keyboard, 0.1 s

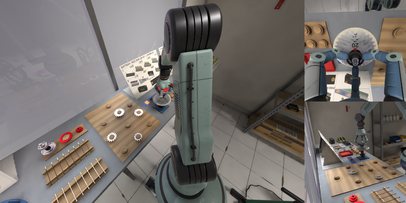R 73 538 547, 0 100 0, -96 0 -29, 38, tips 0 -27 133, 23 14 132, -23 14 132. Base. Camera 673, 0 74 67, 100 0 0

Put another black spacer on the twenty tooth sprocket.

> f3 x15
